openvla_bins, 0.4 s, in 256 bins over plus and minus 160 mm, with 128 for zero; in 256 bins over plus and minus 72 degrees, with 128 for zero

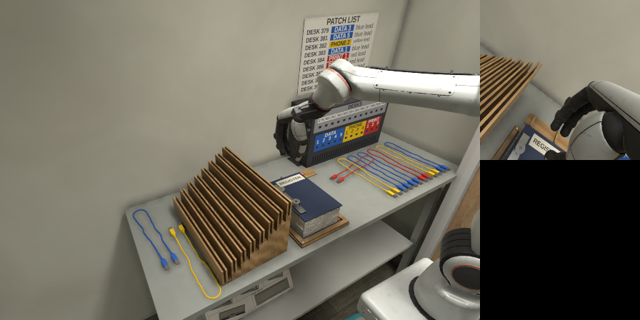R 163 -24 899, 5 84 54, -49 -45 74, 34, tips 22 38 176, 33 92 178, 9 94 178, -14 57 93, -30 55 85. Base. Camera 705, -1 -85 -53

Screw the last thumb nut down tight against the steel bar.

130 132 120 127 93 106 62 128 127 128 128 129 128 128 127 128 128 128 129 128 129 128 128 128 128
